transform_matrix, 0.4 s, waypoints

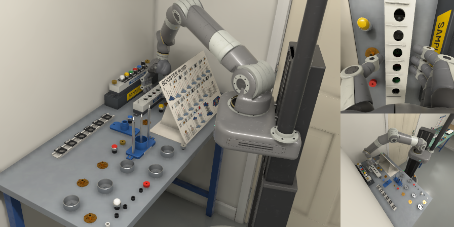R 495 -477 911, 9 17 -98, 94 -33 3, 70, tips 0 -48 176, 30 45 178, 0 45 178, -30 45 178. Base. Camera 139 1292 1903, 13 -84 -53, -98 -19 6
matrix: 0.319 0.943 0.095 0.495 0.927 -0.332 0.174 -0.477 0.196 0.032 -0.980 0.911; gripper: 0.070; thumb: 0.000 -0.048 0.176; index: 0.030 0.045 0.178; middle: 0.000 0.045 0.178; ring: -0.030 0.045 0.178
base: 0.000 0.000 0.000

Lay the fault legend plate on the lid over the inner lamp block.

matrix: 0.319 0.943 0.095 0.495 0.927 -0.332 0.174 -0.476 0.196 0.032 -0.980 1.022; gripper: 0.071; index: 0.030 0.046 0.178; middle: 0.000 0.046 0.178; ring: -0.030 0.046 0.178
